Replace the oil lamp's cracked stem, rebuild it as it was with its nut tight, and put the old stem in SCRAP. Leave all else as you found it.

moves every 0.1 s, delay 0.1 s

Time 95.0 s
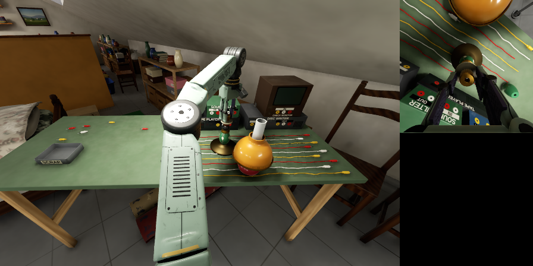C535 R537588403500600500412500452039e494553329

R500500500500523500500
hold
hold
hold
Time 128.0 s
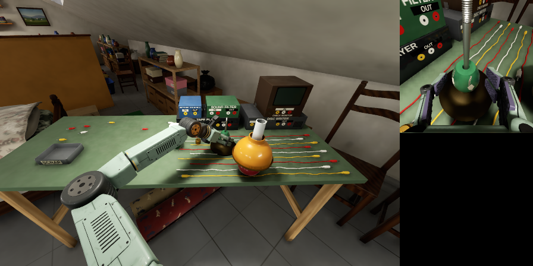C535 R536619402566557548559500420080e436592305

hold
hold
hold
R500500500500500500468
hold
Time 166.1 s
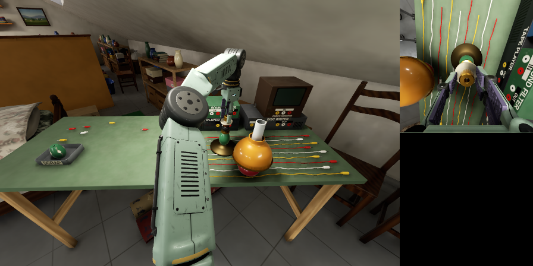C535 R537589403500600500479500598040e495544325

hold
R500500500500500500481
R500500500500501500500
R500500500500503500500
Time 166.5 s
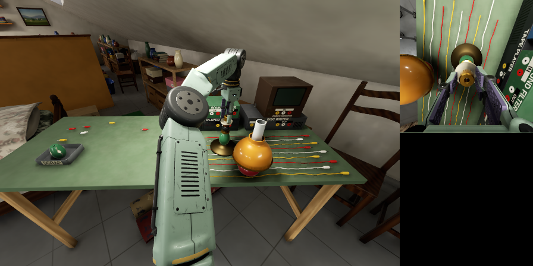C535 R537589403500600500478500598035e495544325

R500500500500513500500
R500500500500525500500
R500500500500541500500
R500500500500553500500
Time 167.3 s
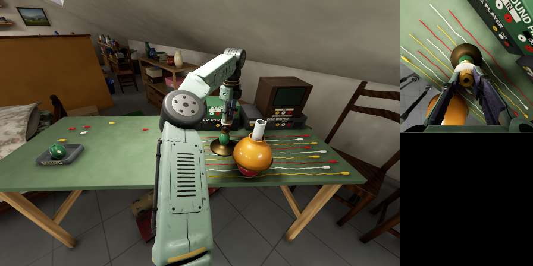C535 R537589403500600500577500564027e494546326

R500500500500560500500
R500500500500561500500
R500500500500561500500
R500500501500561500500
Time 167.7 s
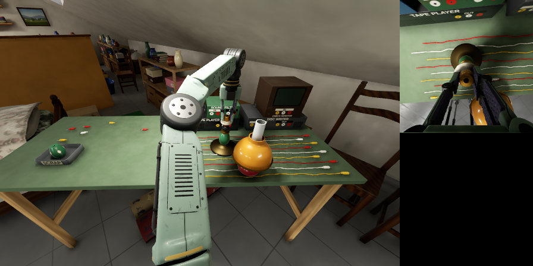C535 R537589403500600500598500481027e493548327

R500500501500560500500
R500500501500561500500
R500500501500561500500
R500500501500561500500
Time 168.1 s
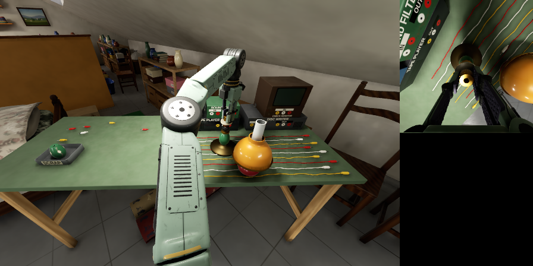C535 R537589403500600500549500413027e493551328

R500500501500560500500
R500500501500560500500
R500500500500561500500
R500500500500562500500e500499500
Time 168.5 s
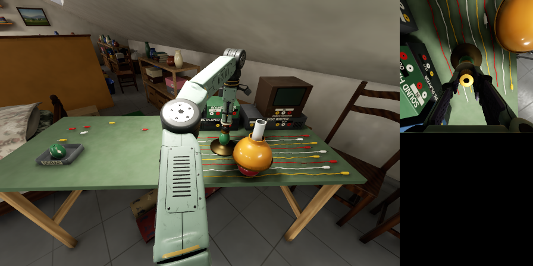C535 R537589403500600500465500406027e493552328

R500500500500560500500
R500500500500561500500
R500500500500562500500
R500500500500560500500
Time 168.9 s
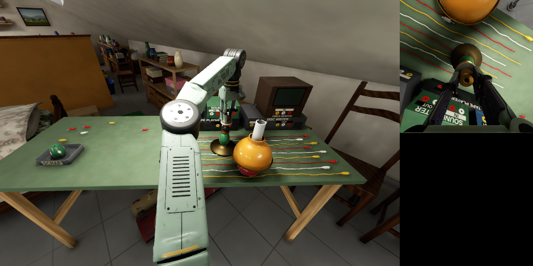C535 R537589403500600500406500467027e493553329

R500500500500550500500
R500500500500541500500
R500500500500524500500
hold
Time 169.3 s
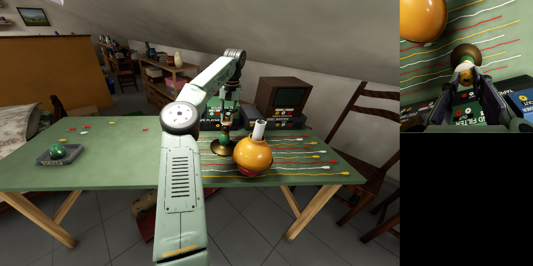C535 R537589403500600500405500532027e493554329

hold
hold
R500500500500500500512
R500500500500497500500
R500500500500487500500
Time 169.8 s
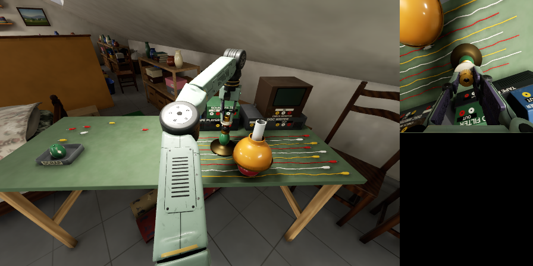C535 R537589403500600500406500535028e493554329

R500500500500474500500
R501500500500459500500
R501500500500447500500
R500500501500441500500
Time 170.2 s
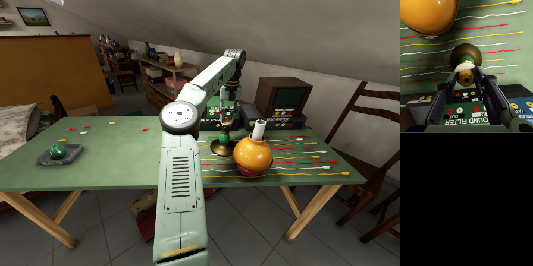C535 R537589403500600500400500500040e493554329

R499500501500440500500
R500500500500440500500
R500500500501439500500
R500500500501438500500
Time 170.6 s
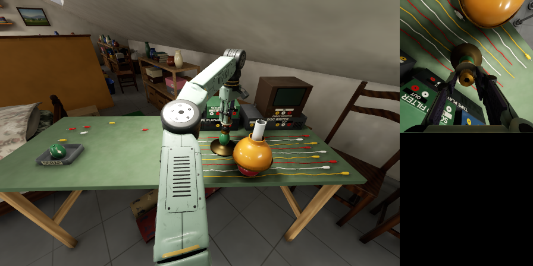C535 R537589403500600499434499425040e493553329

R499500500500439500500
R499500500500440500500
R500499500500440500500
R500500500500440500500
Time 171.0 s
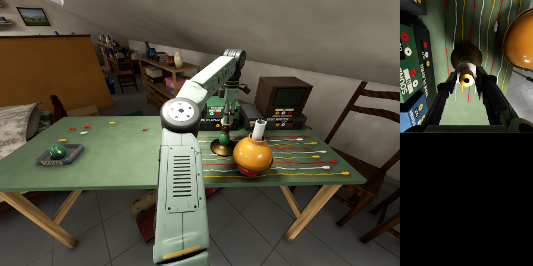C535 R537589403500600500516500401040e493551328

R500500500500440500500
R500500500500439500500
R500500499500439500500e501492497
R500500499500439500500
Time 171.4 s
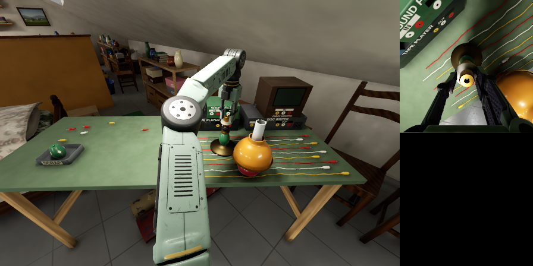C535 R537589403500600500585500448040e493550327

R500500499500439500500
R500500500500440500500
R500500500500438500500
R500499500500439500500
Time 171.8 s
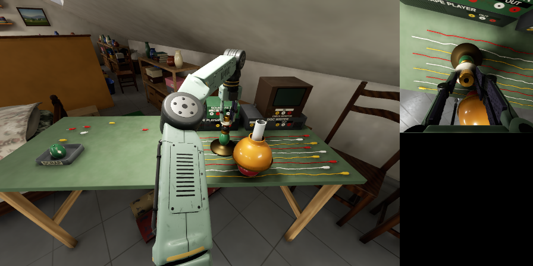C535 R537589403500600500595500532040e494547326

R500500500500440500500
R500500500500439500500
R501500499500442500500
R500500500500450500500
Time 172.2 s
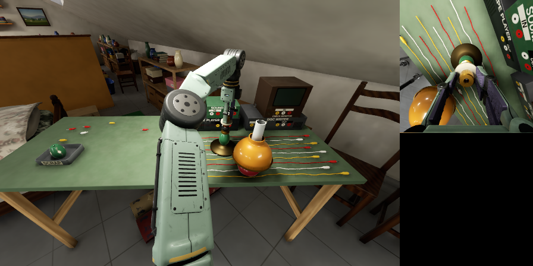C535 R537589403500600500536500593040e494545325

R501500500500460500500
R500500500500477500500
R500500500500491500500
hold
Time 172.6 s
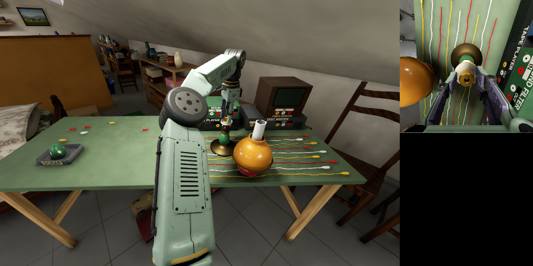C535 R537589403500600500480500598040e495544325

R500500500
R500500500500501500481
hold
R500500500500503500500
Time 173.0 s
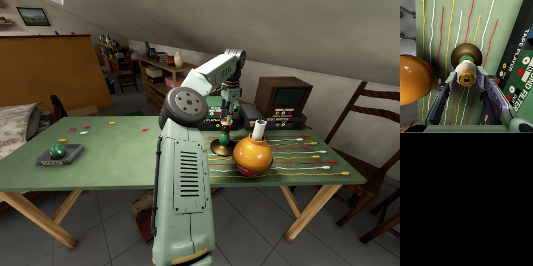C535 R537589403500600500479500598038e495544325

R500500500500513500500
R500500500500526500500
R500500499500541500500
R500500499500554500500
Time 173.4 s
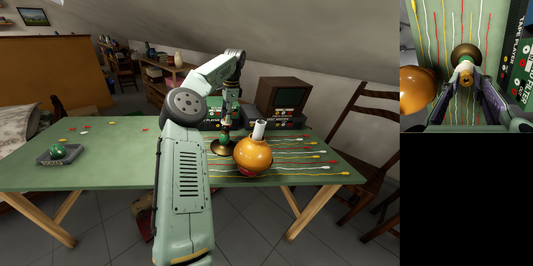C535 R537589403500600500504500600028e494544325

R500500500500560500490
R499500500500560500500
R499500500500561500500
R499500500500561500500
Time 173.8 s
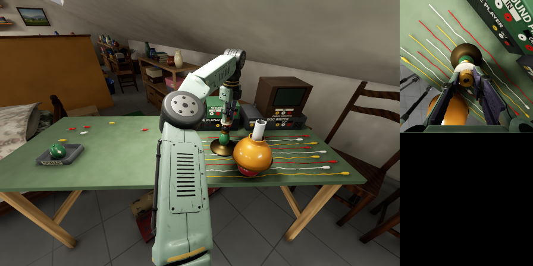C535 R537589403500600500577500563028e493547326

R500500500500561500500
R500500500500561500500
R500500500500561500500
R500500500500561500500
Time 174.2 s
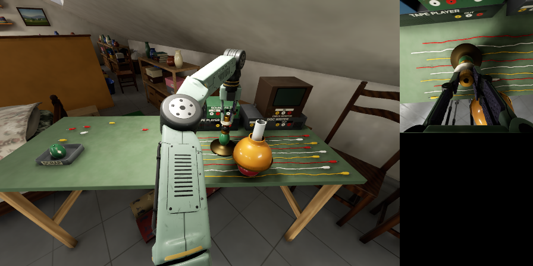C535 R537589403500600500598500481028e493549327

R500500501500561500500
R500500501500562500500
R500500501500562500500
R500500501500561500500
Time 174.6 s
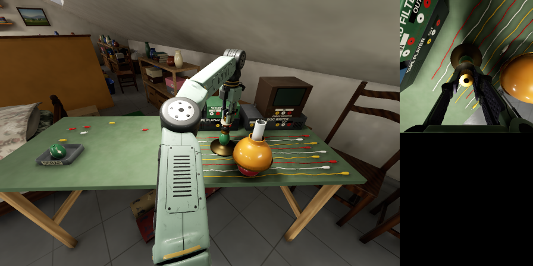C535 R537589403500600500549500413028e493551328

R500500500500560500500
R500500500500560500500
R500500500500561500500
R501500500500560500500
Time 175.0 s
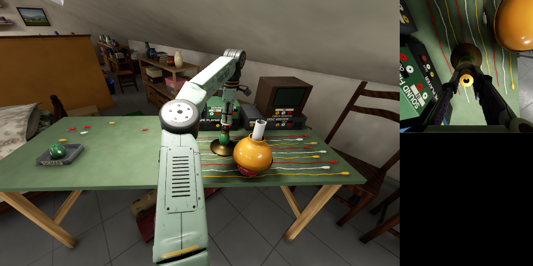C535 R537589403500600500465500406028e492553328

R501500500500561500500
R501500500500560500500
R500500500500562500500
R500500500500559500500
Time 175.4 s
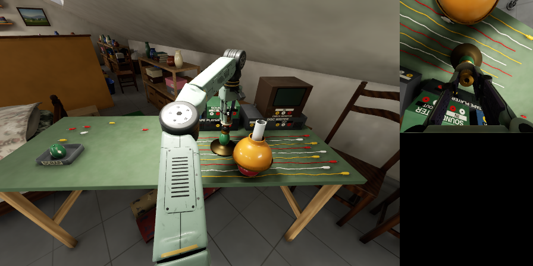C535 R537589403500600500406500466028e493554329

R500500500500552500500
R500500500500540500500
R501500500500523500500
hold
